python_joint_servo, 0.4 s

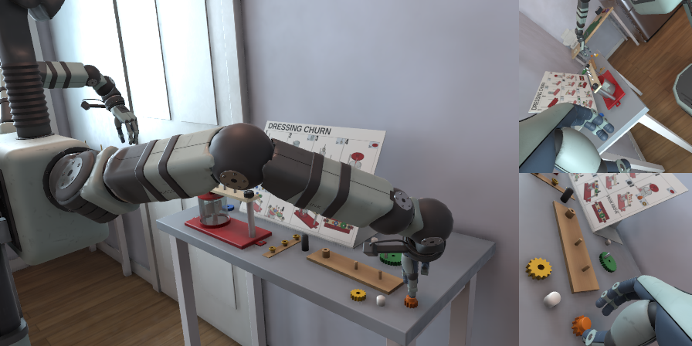R joints 137 66 -9 59 -11 -52 -82, 465 -592 43, 5 2 -100, 86 50 5, 29, tips 12 19 105, 20 60 105, 5 60 105, -8 34 56. L joints 168 46 1 89 32 -73 -123, 423 377 230, 0 1 -100, -16 99 1, 35, tips 13 -15 104, 20 -63 105, 5 -63 105, -8 -34 56. Torso joints 680. Base. Camera -184 -902 469, 66 70 -27, 72 -69 -7
right.servo_j([2.389, 1.148, -0.160, 1.026, -0.193, -0.907, -1.439])
right.gripper.move(0.029)
right.move_thumb(0.012, 0.019, 0.105)
right.move_index(0.020, 0.060, 0.105)
right.move_middle(0.005, 0.060, 0.105)
right.move_ring(-0.008, 0.034, 0.056)
left.servo_j([2.938, 0.809, 0.015, 1.554, 0.559, -1.282, -2.138])
left.gripper.move(0.035)
left.move_thumb(0.013, -0.015, 0.104)
left.move_index(0.020, -0.063, 0.105)
left.move_middle(0.005, -0.063, 0.105)
left.move_ring(-0.008, -0.034, 0.056)
torso.move(0.680)
base.move(0.000, 0.000, 0.000)

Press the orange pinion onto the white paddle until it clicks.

right.servo_j([2.370, 1.152, -0.147, 1.021, -0.197, -0.904, -1.440])
right.move_thumb(0.013, 0.019, 0.105)
right.move_index(0.020, 0.060, 0.106)
right.move_middle(0.005, 0.060, 0.106)
left.servo_j([2.937, 0.810, 0.018, 1.556, 0.559, -1.280, -2.136])
left.move_thumb(0.013, -0.015, 0.105)
